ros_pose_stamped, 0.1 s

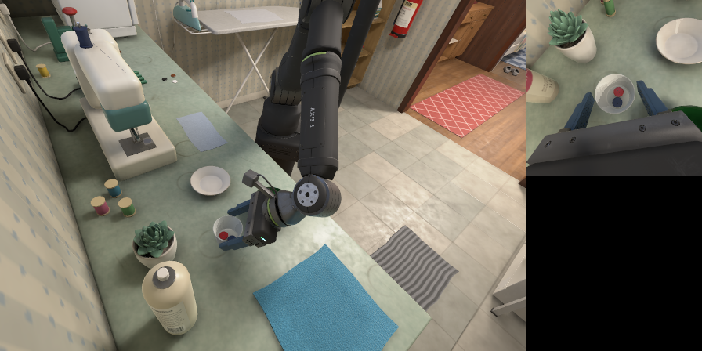R 91 573 51, 71 3 -71, 4 -100 0, 79. Camera 32 876 565, 1 -69 -73, -98 -15 12
pose: {position: {x: 0.0908, y: 0.5732, z: 0.0506}, orientation: {x: -0.924, y: -0.017, z: -0.382, w: 0.007}}
gripper: {position: 0.0788}

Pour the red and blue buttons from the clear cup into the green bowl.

pose: {position: {x: 0.0970, y: 0.5736, z: 0.0446}, orientation: {x: -0.924, y: -0.021, z: -0.382, w: 0.009}}
gripper: {position: 0.0748}
